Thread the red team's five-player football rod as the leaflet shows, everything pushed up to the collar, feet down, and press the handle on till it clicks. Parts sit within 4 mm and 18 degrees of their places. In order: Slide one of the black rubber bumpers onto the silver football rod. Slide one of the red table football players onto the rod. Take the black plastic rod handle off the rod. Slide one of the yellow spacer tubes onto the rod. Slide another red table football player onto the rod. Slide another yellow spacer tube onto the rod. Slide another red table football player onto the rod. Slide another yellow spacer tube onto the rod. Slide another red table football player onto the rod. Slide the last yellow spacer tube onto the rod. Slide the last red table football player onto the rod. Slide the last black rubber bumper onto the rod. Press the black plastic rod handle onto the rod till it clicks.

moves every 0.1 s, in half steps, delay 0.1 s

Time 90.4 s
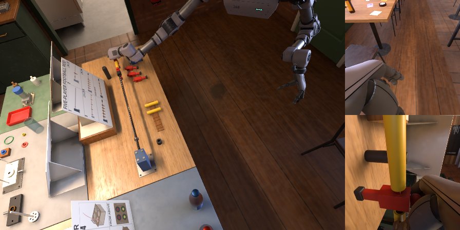C554 R369724552468558575406493465015t515532624i522562625m505561625r488543556l472540551e480681556 L646736443450586492435469569096t515512623i526395624m505394625r484394622l460398603e694694537

R517500451
R522500440
R522500436
R523500434t503513496
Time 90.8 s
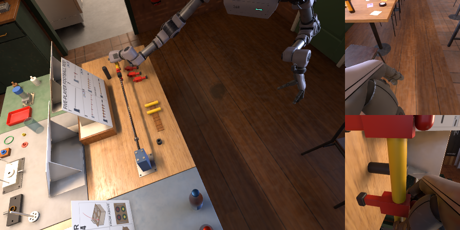C554 R372724543468558575407493465015t514532624i522562625m505561625r488543556l472540551e481682552 L646736443450586492435469569096t515512623i526395624m505394625r484394622l460398603e694694537

R522500436
R520500444
R514500457
R507500475
